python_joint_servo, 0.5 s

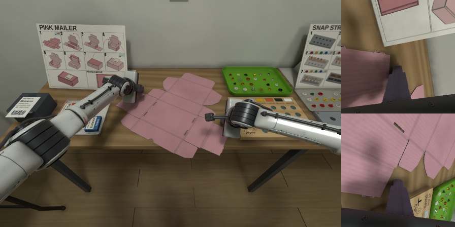R joints 60 43 -84 100 30 -69 -11, 574 -225 816, 57 -11 -81, 80 -15 58, 0. L joints 59 8 -56 34 36 -31 108, 788 152 816, 74 -13 -66, 65 -12 75, 0. Torso joints 384. Base. Head 0 49. Camera 145 0 1350, 66 0 -75, 0 -100 0
right.servo_j([1.041, 0.747, -1.467, 1.744, 0.523, -1.207, -0.198])
right.gripper.move(0.000)
left.servo_j([1.024, 0.145, -0.970, 0.585, 0.627, -0.549, 1.887])
left.gripper.move(0.000)
torso.move(0.384)
base.move(0.000, 0.000, 0.000)
head.move(0.001, 0.851)

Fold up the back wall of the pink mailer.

right.servo_j([1.038, 0.752, -1.471, 1.786, 0.520, -1.235, -0.184])
left.servo_j([0.984, 0.239, -1.010, 0.776, 0.576, -0.629, 2.011])
torso.move(0.382)
base.move(0.000, 0.000, -0.001)
